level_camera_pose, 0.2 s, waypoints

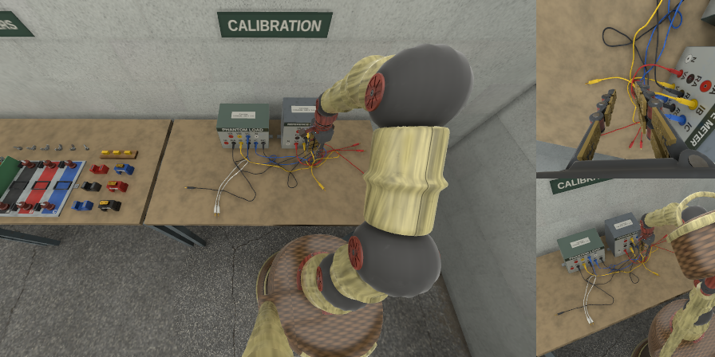R 209 743 529, 4 100 3, -36 -1 93, 34. Base. Camera 925, 0 88 47, 100 0 0
R552686382504600503464499593034 B500500500

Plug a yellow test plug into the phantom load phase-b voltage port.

R556689377503600500499500600034
